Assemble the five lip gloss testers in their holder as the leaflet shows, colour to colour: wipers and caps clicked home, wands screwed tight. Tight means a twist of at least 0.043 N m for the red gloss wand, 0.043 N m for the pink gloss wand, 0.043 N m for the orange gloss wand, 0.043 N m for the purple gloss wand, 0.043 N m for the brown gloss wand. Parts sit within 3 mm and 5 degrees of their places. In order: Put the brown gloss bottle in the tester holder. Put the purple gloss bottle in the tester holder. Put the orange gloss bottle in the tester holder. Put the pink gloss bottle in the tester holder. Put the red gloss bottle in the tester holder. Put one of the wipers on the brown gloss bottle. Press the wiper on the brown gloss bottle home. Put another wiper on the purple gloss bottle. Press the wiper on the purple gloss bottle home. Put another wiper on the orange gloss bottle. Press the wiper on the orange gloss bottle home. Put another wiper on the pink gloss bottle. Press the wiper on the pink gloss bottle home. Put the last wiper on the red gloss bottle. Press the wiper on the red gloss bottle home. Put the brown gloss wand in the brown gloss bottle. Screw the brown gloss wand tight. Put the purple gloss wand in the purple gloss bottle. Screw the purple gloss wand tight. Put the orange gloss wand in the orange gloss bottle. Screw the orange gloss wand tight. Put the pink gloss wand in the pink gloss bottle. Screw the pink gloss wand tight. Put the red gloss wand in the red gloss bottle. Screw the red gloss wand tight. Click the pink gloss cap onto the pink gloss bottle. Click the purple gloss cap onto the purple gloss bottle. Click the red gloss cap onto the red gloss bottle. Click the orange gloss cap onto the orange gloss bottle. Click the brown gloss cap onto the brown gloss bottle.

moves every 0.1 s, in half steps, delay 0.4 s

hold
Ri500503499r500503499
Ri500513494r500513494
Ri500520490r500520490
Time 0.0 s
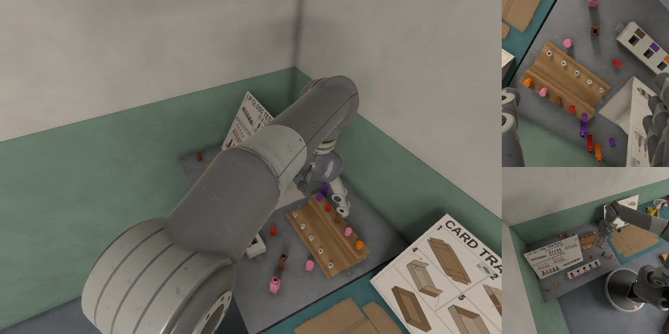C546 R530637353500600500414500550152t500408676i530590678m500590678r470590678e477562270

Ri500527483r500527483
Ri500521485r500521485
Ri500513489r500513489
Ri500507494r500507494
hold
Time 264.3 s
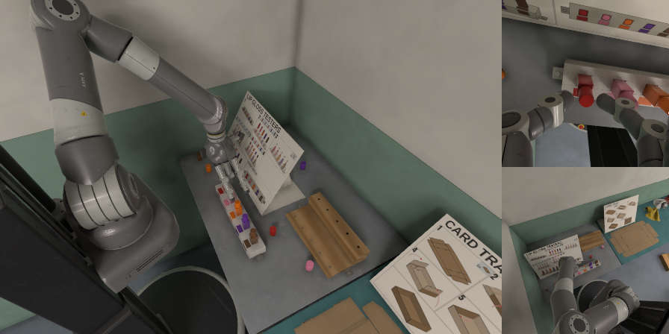C546 R466682413504600496572494430027t500474676i530611668m500524678r470617664e397541401

R501498498500386500500i500504496e560470458
R501498498500388500500i500503497
R498500499500390500500
R501500498499392502500
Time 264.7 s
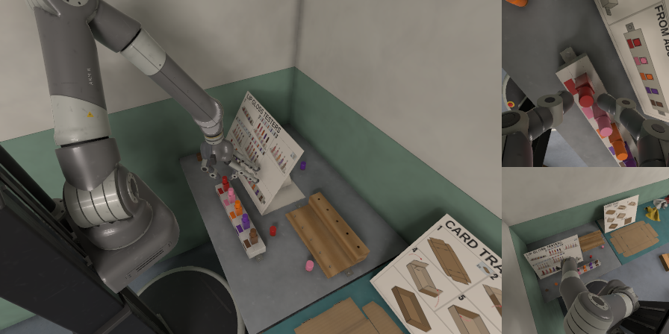C546 R466682413506600501599494511028t500474676i530621660m500525678r470624657e411531390

R503500499499390502500
R503500499500388500500e546494475
R503500499500388500500
R500502500499386502500
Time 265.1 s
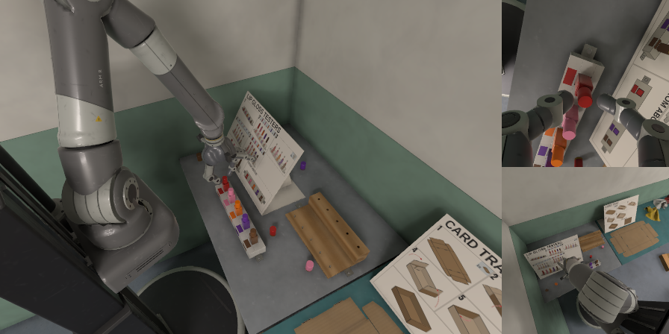C546 R466682413504600505556494583028t500474676i530625657m500525678r470624657e424526383

R500506500499386502500t500502500m500498500
R500508500502400501500i500499501m500496499r500499501
R502506501502418501500t500501500i500501500m500499500r500501500e524504497
R502502501500452500500t500505500m500496500
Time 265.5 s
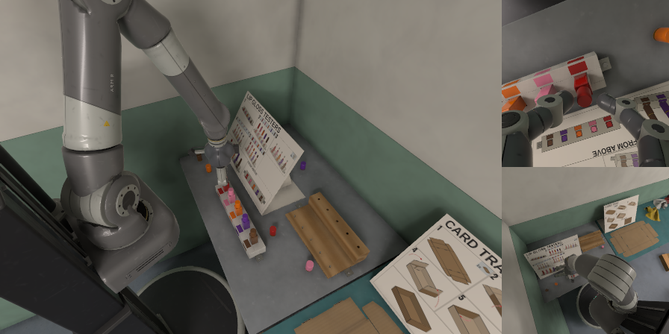C546 R466682413498600505462494592028t500474676i530625657m500525678r470624657e434525378

R500500500500484500500
R498500499500498500500t500505500i500499501m500496500
Rt500505500m500496500
Rt500499500m500501500
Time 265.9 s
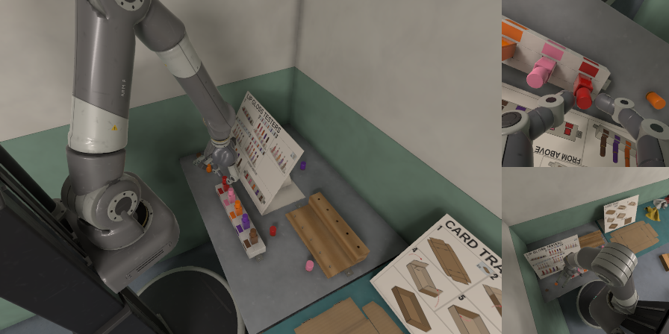C546 R467683413495600504417494555024t500475676i530625656m500522678r470625656e439526377

Rt500503499i500499500m500494498r500498501
Rt500507497i500496504m500487495r500495505
R500500500500502500500t500511495i500493506m500483493r500493506
R500500500500524500500t500511496i500492506m500485494r500492506
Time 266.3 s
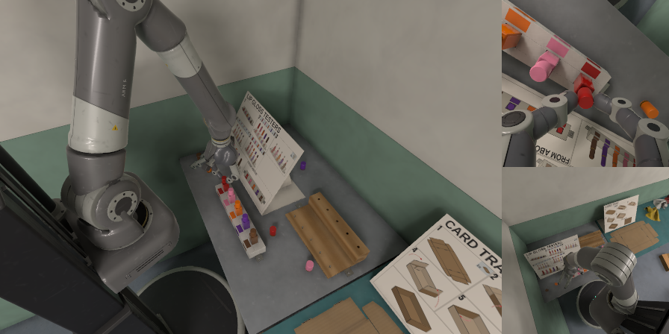C546 R466683413495600503415494552016t500480676i530624657m500519678r470625656e439526377

R500502500500556500500t500511496i500492506m500484494r500492506
R498502499500582500500i500492506r500492506
R498502499500600500500i500492505r500492505
R498500499500610500500i500492505r500492505
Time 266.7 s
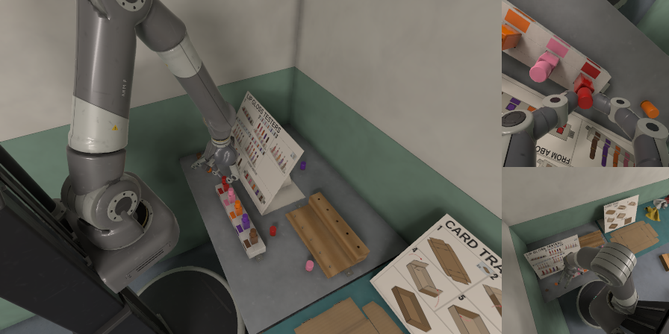C546 R466683413495600503417494555014t500481675i530619662m500517677r470620661e439526377

R500500500500612500500i500492505r500492505
R500502500500610500500i500492505r500492505e453506526
R498502499500610500500i500493504r500492505
R497500501500610500500
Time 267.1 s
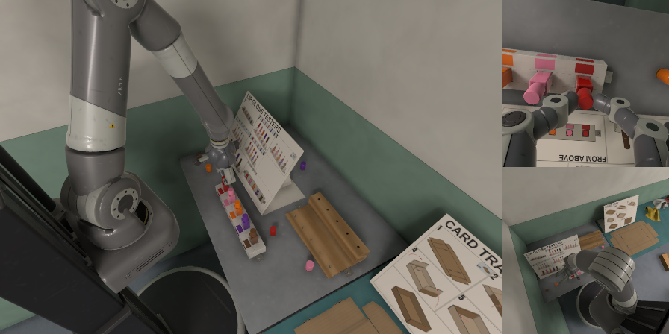C546 R466683413498600506469494595013t500481675i530608669m500517677r470609669e433526380

R499500502500610500500
R499502502500610500500e439522541
R499502502500610500500
R499500502498610499500i500498500r500500499
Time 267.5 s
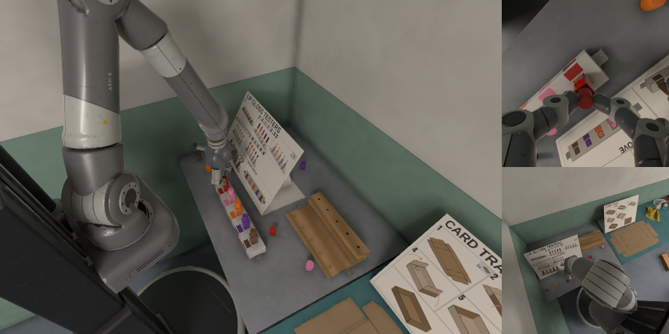C546 R466683413503600505551494586013t500481675i530600675m500517677r470600675e422528385

R499502502498610499500
R499502502500610500500i500498501r500499500
R502500501500610500500i500498501r500497501e438550545
R502502501500610500500
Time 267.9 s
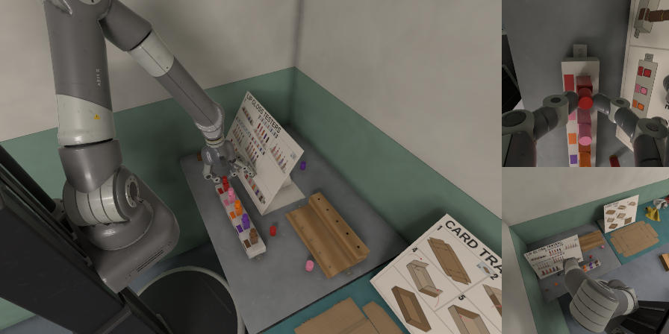C546 R466684413506600501598494518013t500481675i530599675m500517677r470598676e409534394

R499502502500610500500
R502500501500612500500
R503500499500610500500
R501502498500596500500
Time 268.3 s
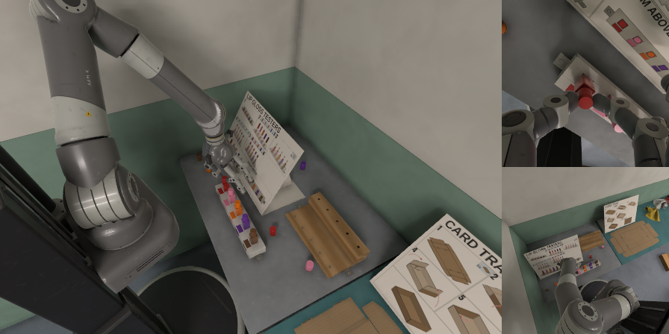C546 R466684413504600496578494438013t500481675i530596676m500517677r470596676e395544404

R502502501500580500500
R502500501500548500500
R500500500500516500500
hold
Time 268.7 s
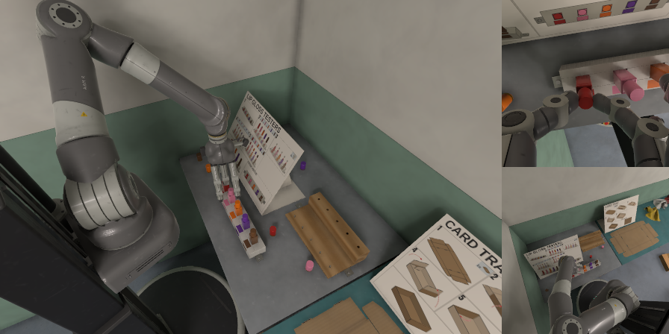C546 R466684413500600494505494400013t500481675i530595676m500517677r470595676e387556411

hold
Rt500509497m500487495
R500498500500498500500t500504499m500494498
R500496500500488500500t500499500m500501500
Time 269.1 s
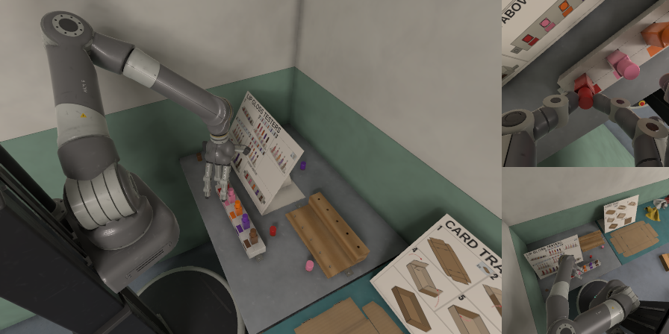C546 R466684413498600494475494403013t500481675i530595676m500517677r470595676e386559413

R501494498500470500500t500498500m500502500
R501492498500434500500t500497500m500503500
R498488499500402500500t500496500m500503500e518446466
R498486499500388500500e524440458
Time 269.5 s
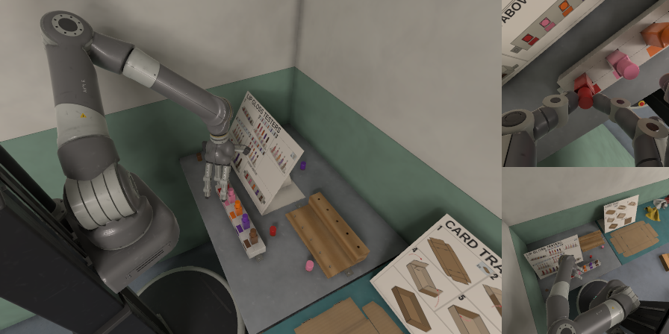C546 R466683413499600494479494402015t500480676i530595676m500518677r470595676e386558412

R497490501500384500500t500497500i500512494m500502500r500512494
R498496499500384500500t500498500i500519489m500502500r500517491
R501498498500384500500t500498500i500522486r500517490
R501498498500386500500i500516489r500516489
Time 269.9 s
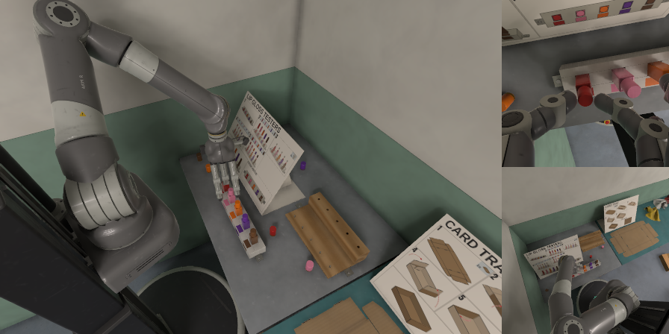C546 R466681413503600495554494416023t500476676i530595676m500522678r470595676e390548405

R499498497500386500500i500511491r500513490
R499500497500386500500i500506495m500501500r500510492
R501500498500386500500i500504497e560470461
R501500498500388500500
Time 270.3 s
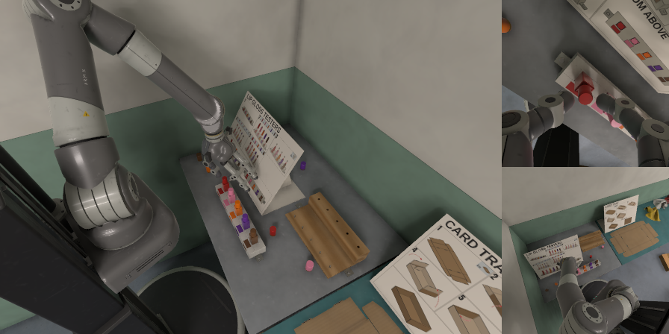C546 R466681413506600499597494478027t500474676i530618663m500524678r470614665e403535395

R500498500500390500500
R503498499500390500500r500501499
R503500499500392500500
R500500500499392502500
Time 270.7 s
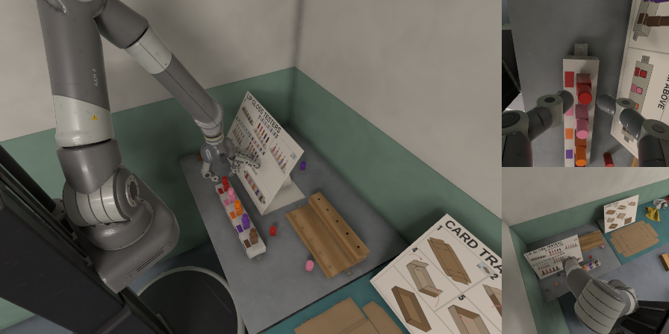C546 R466681413505600504579494561028t500474676i530625657m500524678r470624658e417528386

R500500500499392502500e538498482
R501506498500392500500
R501512498500392500500t500501500
R502514501500400500500t500502500m500498500
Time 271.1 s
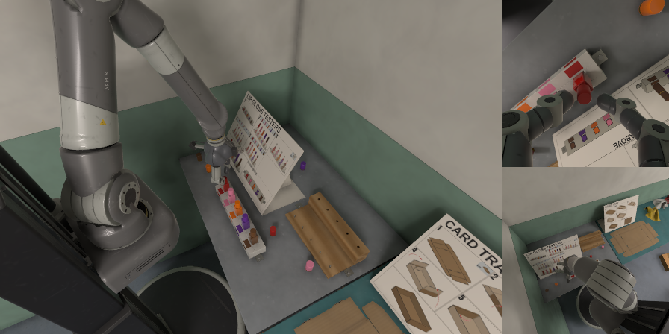C546 R466681413501600506506494600028t500474676i530624657m500525678r470624657e428525379

R502512501499414502500t500506498i500498502m500491497r500496504
R500506500499444502500t500505500i500500499m500496500r500500501e516506501
R500502500502478501500m500497501
Rt500503501m500499502r500501499
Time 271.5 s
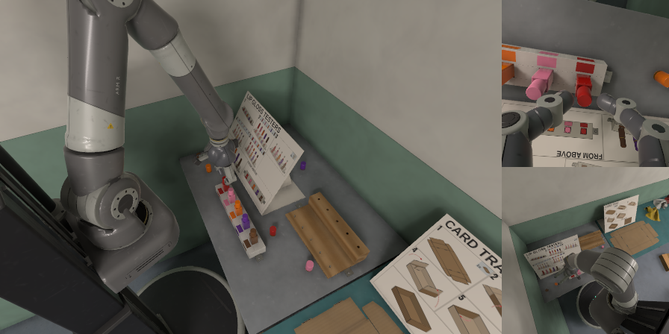C546 R466683413496600504431494572027t500474676i530624657m500524678r470625657e437526377

Rt500504501m500497501
Rt500499500m500495500
Rt500503499i500504496m500494498
Rt500508496i500501499m500487494r500498501
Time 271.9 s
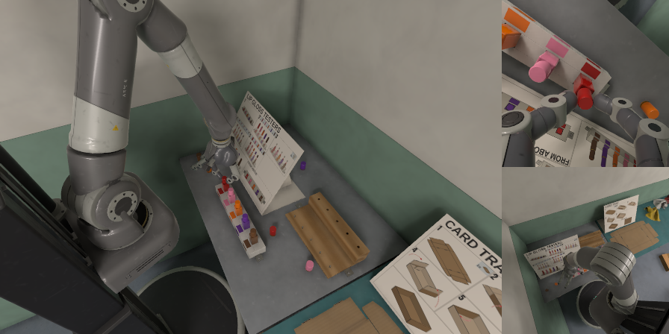C546 R466684413495600503415494552018t500479676i530620661m500520678r470623659e440527377

Rt500514494i500497502m500482491r500494505
R500500500500518500500i500495504r500492506
R500502500500548500500t500514495i500495504m500482493r500494505
R498502499500578500500i500497502r500496503
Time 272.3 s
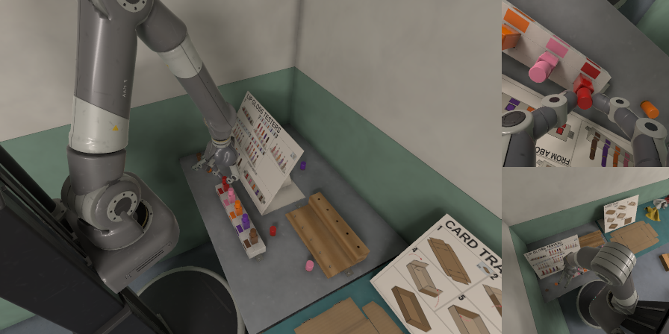C546 R466684413495600503415494553014t500480676i530618663m500517677r470619662e440527377

R498500499500598500500i500498502r500498501
R498500499500608500500e461500522
R500502500500612500500
R497502501500612500500t500512495i500498501m500481492r500496503
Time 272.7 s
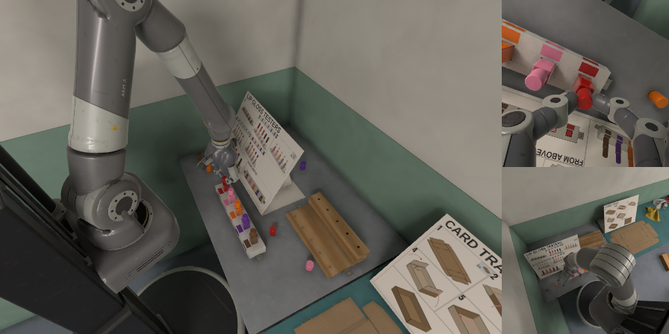C546 R466684413496600505438494578013t500481675i530610669m500517677r470611669e437527378

R498502499500610500500r500494503
R500502500500610500500r500496502
R499500502500610500500e438518538
R499502502498610499500r500496502
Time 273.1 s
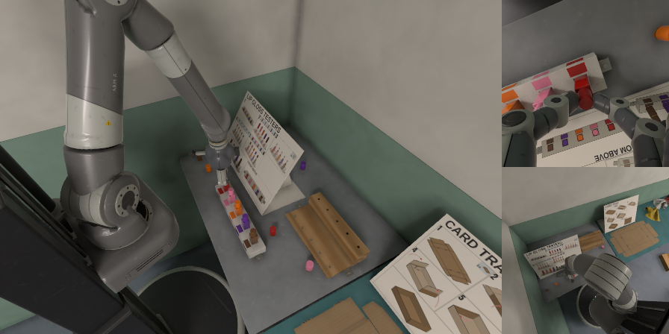C546 R466684413501600506518494598013t500481675i530607671m500517678r470608670e429527382

R498502503498610499500
R499500502500610500500
R500502500500610500500r500497501
R500502500500610500500
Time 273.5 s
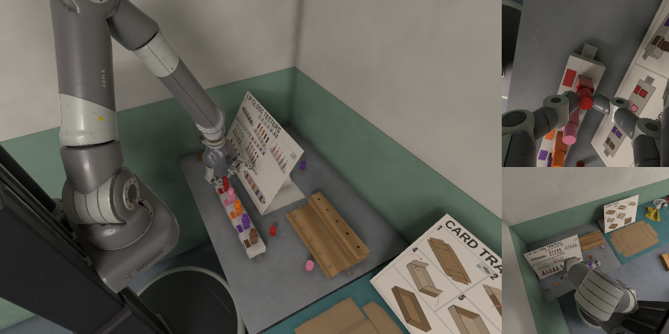C546 R466684413506600502591494542013t500481675i530603673m500517678r470602673e416530390

R499500502500610500500r500497501e436552544
R501502503500610500500r500497501
R502502501500610500500
R502500501500610500500
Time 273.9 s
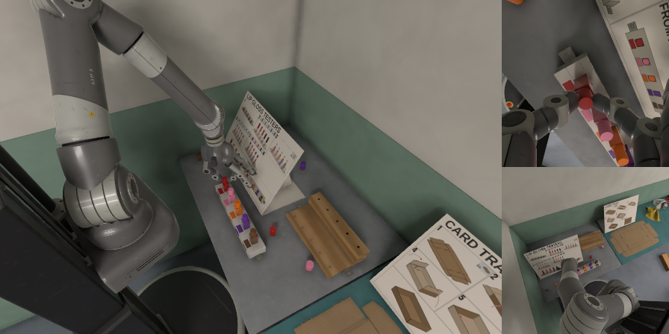C546 R466684413506600498595494469013t500481675i530603673m500517678r470598675e402538399

R500500500500610500500
R500502500500602500500
R502500501500584500500
R503500499500556500500
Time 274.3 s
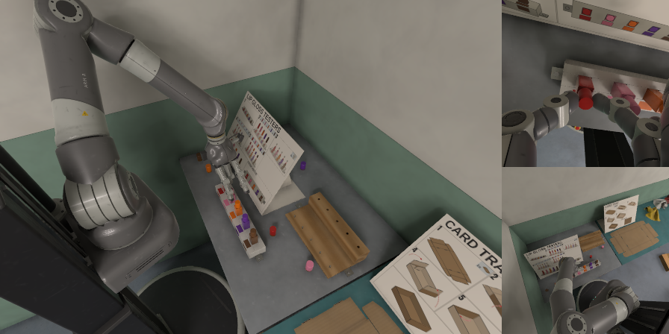C546 R466684413502600494539494408013t500481675i530603673m500517678r470595676e390551408

hold
R501500498500504500500
hold
Rt500511496i500506496
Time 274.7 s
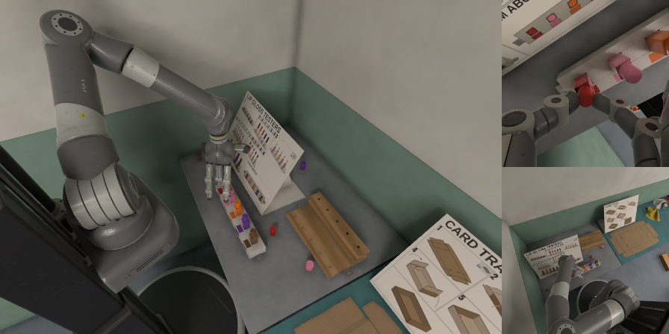C546 R466684413499600494478494403012t500482675i530603674m500516677r470595676e385560413

Rt500505498i500502499m500491497
Rt500499500i500501500m500501500
Rt500498500m500502500
Rt500497500i500499500m500503500
Rt500496500i500499501m500503500
Rt500494500i500506496m500505500r500510495
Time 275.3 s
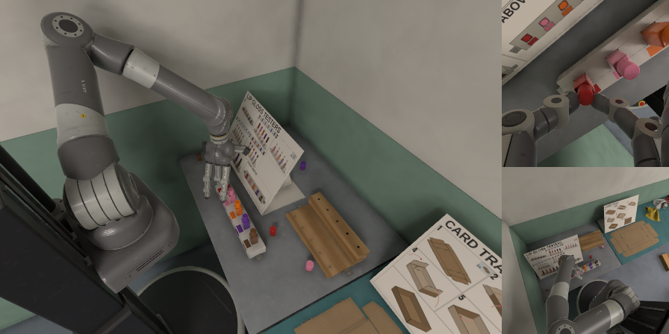C546 R466684413498600494476494403012t500481675i530604673m500517677r470595676e385560413

R500498500i500514490m500505500r500519489
Rt500496501i500512492r500520488
Ri500513490r500518488
R500498500t500496501i500510492m500503501r500511492
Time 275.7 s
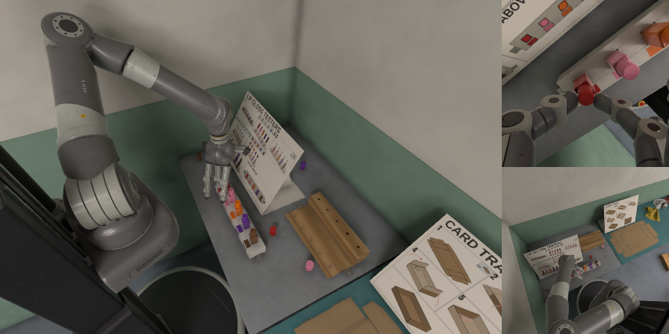C546 R466684413498600494476494403019t500478675i530603673m500520678r470595676e386560413

R500492500i500505495r500507494
R500484500i500505496
R501476498i500503497
R507472493i500503498
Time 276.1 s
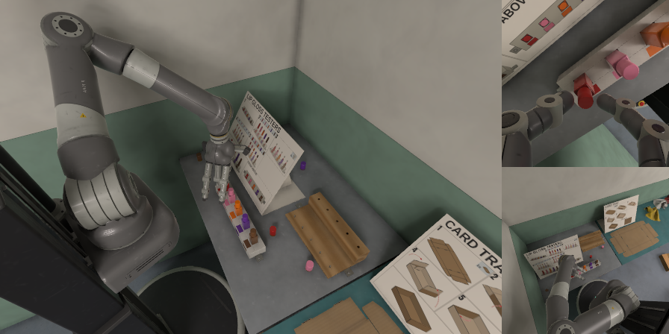C546 R466684413498600494476494403028t500473676i530618663m500525678r470620661e385560413

R522474481r500501499
R540474466e532484500
R559472448500498500500e552482501
R571472434i500502498
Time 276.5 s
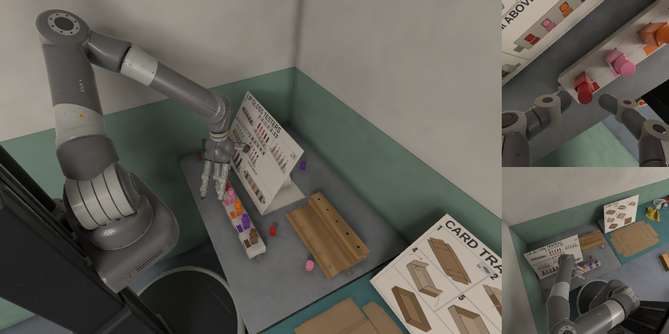C546 R466680413498600494476494403033t500471676i530623658m500527678r470624658e385556411

R576478426500498500500
R580486421
R579498418500498500500
R576508416498498499500
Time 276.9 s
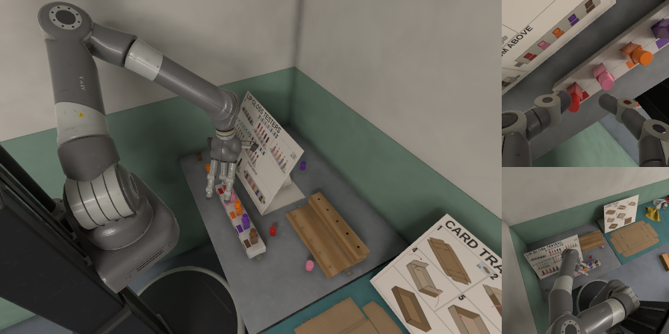C546 R477674404499600494477494403033t500471676i530623659m500527679r470624657e396552410

R574516415498498499500
R572524416
R572532416499498497500
R569536416
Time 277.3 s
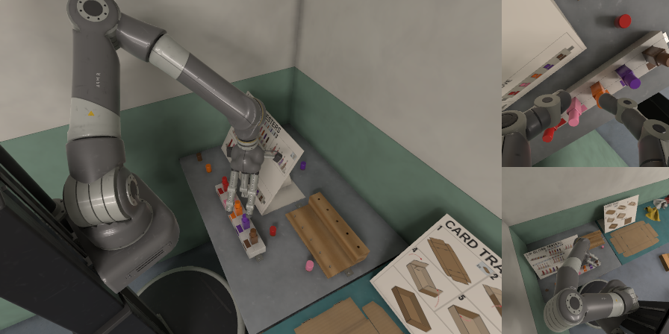C546 R494672387498600495478494403033t500471676i530623659m500527679r470625657e418549410

R566538417498498499500
R566540417e605536477
R568540418e601540472
R567536419501498498500e594538465
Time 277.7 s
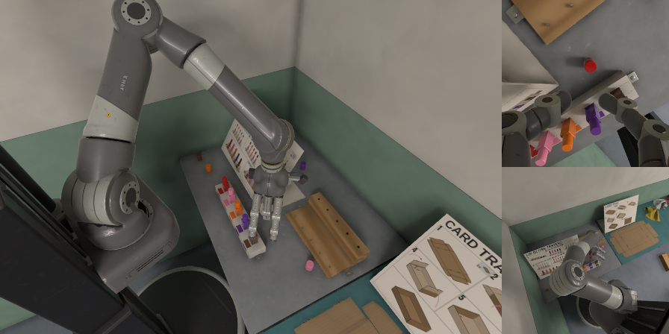C546 R510678368498600494480494402033t500471676i530623659m500527679r470625657e442552408

R561532428
R551526438499500497500
R537516455
R525508474
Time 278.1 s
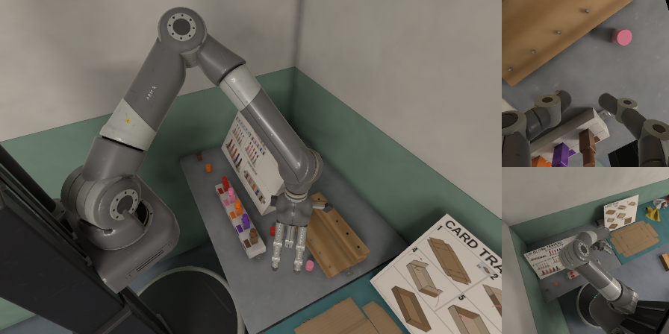C546 R525687350498600494481493402033t500471676i530623659m500527679r470625657e466561401

R511502488
R502500497
hold
hold
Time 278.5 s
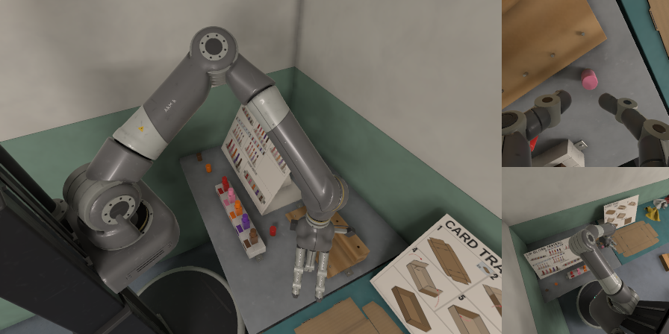C546 R536691338498600494482494402033t500471676i530623659m500527679r470625657e477566395

R500514500
R500528500
R500532500
R500528500t500501500i500502498m500498499
